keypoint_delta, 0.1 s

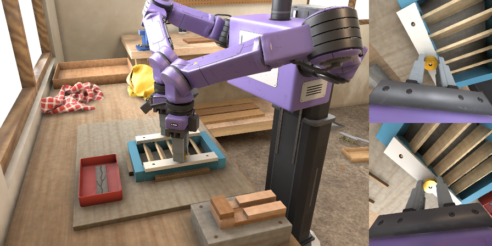R -56 434 887, 0 100 0, -31 0 -95, 27. L -14 434 736, -1 100 0, 30 0 95, 27. Base. Camera 1309, 0 42 91, 100 1 0

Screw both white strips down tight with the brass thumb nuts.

R501501500504500490495500511 L501500500507500488497500510 B500500500
